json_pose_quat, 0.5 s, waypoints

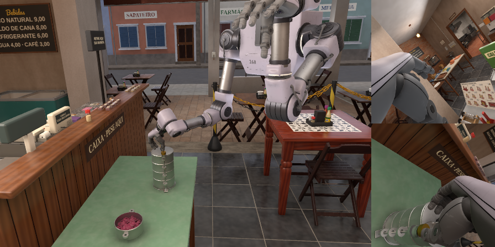R 388 -399 1053, -30 -8 -95, 24 -97 0, 36, tips 15 21 125, 23 72 125, 5 73 125, -11 41 66, -27 37 59. L 566 291 1588, 57 5 -82, -82 -2 -57, 96, tips 15 12 123, 26 -105 124, 5 -106 125, -16 -106 122, -40 -102 103. Base. Camera 1082 676 1601, -60 -74 -31, -77 64 -3
{"right": {"position": [0.388, -0.399, 1.053], "rotation": [0.020, 0.980, 0.120, -0.155], "gripper": 0.036, "thumb": [0.015, 0.021, 0.125], "index": [0.023, 0.072, 0.125], "middle": [0.005, 0.073, 0.125], "ring": [-0.011, 0.041, 0.066], "little": [-0.027, 0.037, 0.059]}, "left": {"position": [0.566, 0.291, 1.588], "rotation": [0.224, -0.685, 0.665, -0.196], "gripper": 0.096, "thumb": [0.015, 0.012, 0.123], "index": [0.026, -0.105, 0.124], "middle": [0.005, -0.106, 0.125], "ring": [-0.016, -0.106, 0.122], "little": [-0.040, -0.102, 0.103]}, "base": [0.000, 0.000, 0.000]}

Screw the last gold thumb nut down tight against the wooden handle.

{"right": {"position": [0.379, -0.398, 1.051], "rotation": [0.063, 0.908, 0.387, -0.146], "index": [0.022, 0.072, 0.125], "little": [-0.027, 0.037, 0.060]}, "left": {"rotation": [0.224, -0.685, 0.665, -0.195]}}
